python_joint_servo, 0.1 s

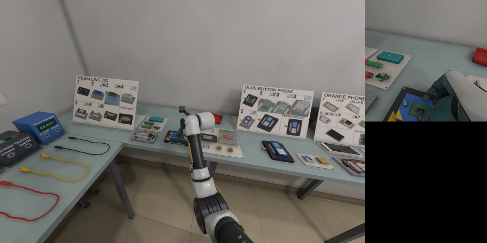R joints 53 2 93 8 -89 42, 690 -203 42, 25 49 -84, 88 -47 -1, 9, tips 15 30 124, 15 64 126, 7 44 74, -10 40 66, -21 39 59. Torso joints 202. Base. Camera 171 -32 461, 80 -29 -53, -31 -95 5
arm.servo_j([0.926, 0.043, 1.622, 0.146, -1.546, 0.741])
arm.gripper.move(0.009)
arm.move_thumb(0.015, 0.030, 0.124)
arm.move_index(0.015, 0.064, 0.126)
arm.move_middle(0.007, 0.044, 0.074)
arm.move_ring(-0.010, 0.040, 0.066)
arm.move_little(-0.021, 0.039, 0.059)
torso.move(0.202)
base.move(0.000, 0.000, 0.000)

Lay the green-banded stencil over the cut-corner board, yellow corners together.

arm.servo_j([0.943, 0.044, 1.629, 0.147, -1.568, 0.744])
arm.gripper.move(0.007)
arm.move_thumb(0.015, 0.031, 0.124)
arm.move_index(0.015, 0.063, 0.125)
